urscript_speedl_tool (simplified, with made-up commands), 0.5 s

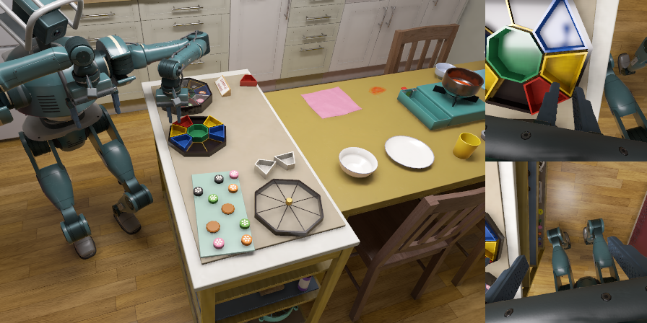R -393 684 871, 0 100 0, -78 0 -62, 110. L -208 851 1086, 1 100 0, -99 1 -12, 20. Base. Camera 937, 4 70 72, 100 -5 0

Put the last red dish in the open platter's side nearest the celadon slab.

right: speedl(in_tool([0.000, 0.000, 0.000, 0.00, 0.00, 0.00]), a=5)
right: rq_move(0)
left: speedl(in_tool([-0.180, -0.187, 0.000, -0.01, -0.01, -0.85]), a=5)
left: rq_move(209)
set_base([0.000, 0.000, 0.000])
